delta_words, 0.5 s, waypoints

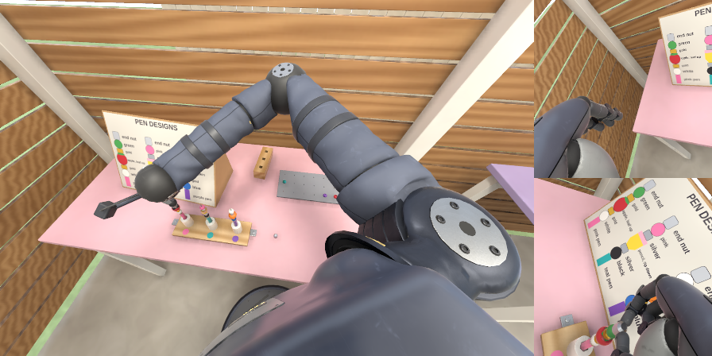R -281 465 276, -1 100 0, -59 0 81, 1, tips 17 35 106, 18 58 108, 7 45 63, -10 42 56, -22 42 51. L -514 182 53, 0 100 0, 56 0 -83, 96, tips 15 12 123, 21 -106 124, 4 -106 125, -13 -107 122, -28 -104 102. Base. Head -34 52. Camera 624, 0 79 62, 100 0 0

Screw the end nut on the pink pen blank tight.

R right 2 near 2 cw 37 tipright 1 close 1t502509495i502492496m500499500r500500500l501499501 L right 0 B500500500
